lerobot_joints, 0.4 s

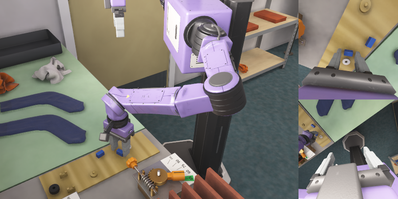R joints 136 8 81 94 102 105 -133, 352 70 364, 0 0 -100, 0 -100 0, 94. L joints 98 83 60 121 -77 -84 -71, 394 356 33, 0 0 -100, 72 -70 0, 42. Torso joints 729. Base. Camera 419 1063 749, -15 -80 -58, -98 18 0
{"right_j1.pos": 135.7, "right_j2.pos": 8.0, "right_j3.pos": 81.1, "right_j4.pos": 93.5, "right_j5.pos": 101.8, "right_j6.pos": 105.2, "right_j7.pos": -132.6, "right_grip.pos": 100, "left_j1.pos": 98.4, "left_j2.pos": 83.2, "left_j3.pos": 59.6, "left_j4.pos": 120.5, "left_j5.pos": -76.5, "left_j6.pos": -83.6, "left_j7.pos": -71.3, "left_grip.pos": 45, "t1.pos": 728.8, "forward.pos": 0.0, "left.pos": 0.0, "turn_left.pos": 0.0}

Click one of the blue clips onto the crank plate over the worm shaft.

{"right_j1.pos": 135.7, "right_j2.pos": 8.0, "right_j3.pos": 81.1, "right_j4.pos": 93.5, "right_j5.pos": 101.8, "right_j6.pos": 105.2, "right_j7.pos": -132.6, "right_grip.pos": 100, "left_j1.pos": 97.5, "left_j2.pos": 82.4, "left_j3.pos": 58.8, "left_j4.pos": 119.8, "left_j5.pos": -78.1, "left_j6.pos": -81.5, "left_j7.pos": -71.6, "left_grip.pos": 45, "t1.pos": 728.9, "forward.pos": 0.0, "left.pos": 0.0, "turn_left.pos": 0.0}
